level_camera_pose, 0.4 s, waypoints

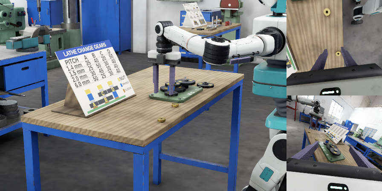R 422 405 2276, -90 7 -44, -44 -22 87, 128. L 88 465 1791, 0 100 0, 91 0 -42, 56. Base. Camera 1441, 0 26 97, 100 0 0
R606601819410507456456478587128 L522616698500600500591500458056 B500500500

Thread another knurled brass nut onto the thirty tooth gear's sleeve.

R606601819410507457456478587128 L519626683500600500597500475056
